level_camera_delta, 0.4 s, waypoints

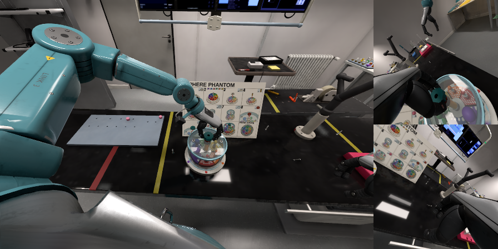R 442 360 128, -1 100 0, 39 0 92, 40, tips 15 19 125, 21 74 125, 4 75 125. L 89 400 329, 0 100 -1, -100 0 7, 31, tips 15 -24 124, 23 -69 125, 6 -70 125. Base. Head 23 45. Camera 561, 0 71 70, 100 0 0

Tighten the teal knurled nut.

R500500499500500500499t500500500i500500500m500500500 L500500500500576499485t503473491i498514496m500513495 B500500500 E500500
